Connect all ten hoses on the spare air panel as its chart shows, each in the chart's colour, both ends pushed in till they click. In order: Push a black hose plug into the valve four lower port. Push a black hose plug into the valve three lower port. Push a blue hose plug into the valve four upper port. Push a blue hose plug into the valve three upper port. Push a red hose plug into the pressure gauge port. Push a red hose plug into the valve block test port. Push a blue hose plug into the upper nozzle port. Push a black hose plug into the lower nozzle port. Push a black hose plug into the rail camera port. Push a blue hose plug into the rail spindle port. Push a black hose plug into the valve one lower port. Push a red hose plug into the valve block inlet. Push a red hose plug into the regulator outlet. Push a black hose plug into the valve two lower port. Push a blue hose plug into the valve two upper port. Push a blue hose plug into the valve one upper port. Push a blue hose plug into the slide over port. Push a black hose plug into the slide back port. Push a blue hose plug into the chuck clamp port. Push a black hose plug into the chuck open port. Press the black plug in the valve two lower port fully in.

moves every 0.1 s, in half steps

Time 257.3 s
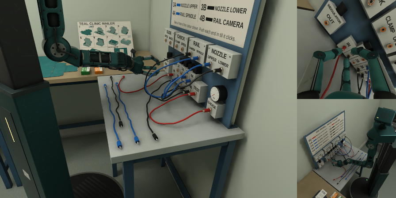C527 R506587506588523540547461420028t500478653i519511653m481511653e410547437

R440498523485466506500
R438510531486466508500
R438516537486466508500
R437516540486468508500
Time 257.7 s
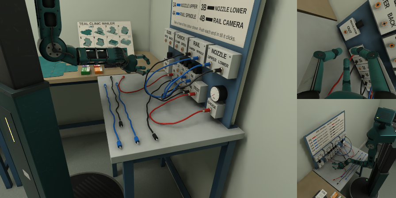C527 R492589513575533557566457438027t500478653i519511653m481511653e407547435

R436518538485466506500
R436520538485466506500
R436520538486466508500
R435522536486466508500
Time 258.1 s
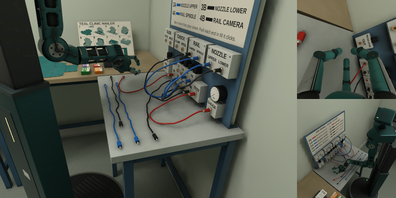C527 R478594521558543569580455461027t500478653i519511653m481511653e408547434

R436524535485466506500
R441524534485466506500
R446520531486466508500
R450520527484466509500
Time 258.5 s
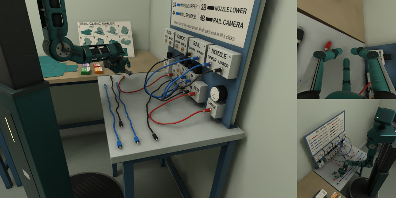C527 R466599528538553575589456486027t500478653i519511653m481511653e412547437

R458516527485466506500
R464516525485468506500
R468514521488472507500
R473512518489476506500
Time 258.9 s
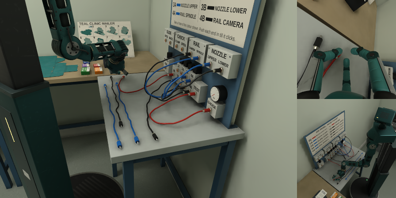C527 R458602533519562576591460510027t500478653i519511653m481511653e418547442

R483506510492484503500
R494502505
hold
hold
hold
